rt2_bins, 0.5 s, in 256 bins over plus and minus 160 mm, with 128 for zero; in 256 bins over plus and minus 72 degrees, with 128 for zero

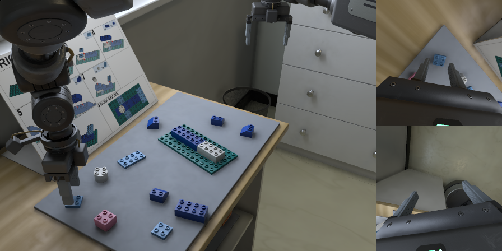R 619 -204 125, 0 0 -100, -59 -81 0, 110. L 407 557 47, 1 0 -100, 82 -57 0, 46. Base. Camera -245 713 637, 68 -47 -56, -57 -82 0

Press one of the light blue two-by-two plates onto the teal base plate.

0 128 128 128 128 128 128 0 128 128 115 128 128 127 150 128 128 128
